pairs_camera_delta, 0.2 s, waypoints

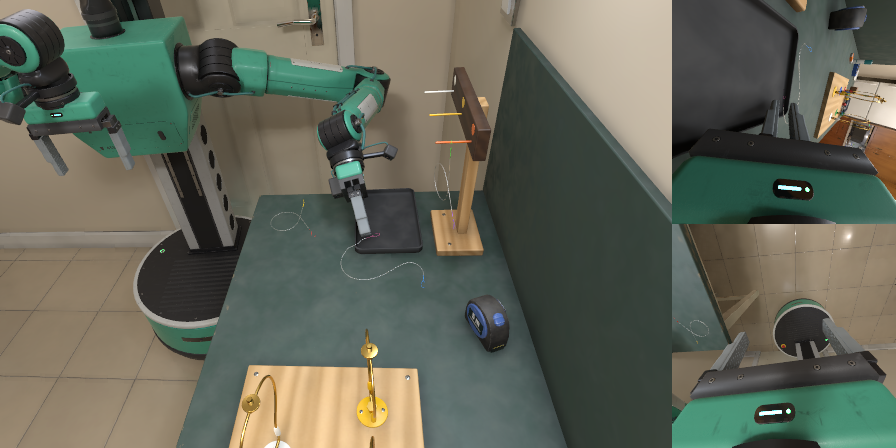R -425 -105 730, 8 75 66, -100 8 2, 110. L 55 10 808, 23 95 -20, -14 -17 -98, 15. Camera 575, -8 -75 -66

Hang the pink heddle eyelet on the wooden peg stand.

R: position x=+0 y=+0 z=+0 rotation rx=-0.1 ry=+0.0 rz=+0.0 | L: position x=+0 y=+0 z=-1 rotation rx=+4.2 ry=-1.3 rz=-0.5
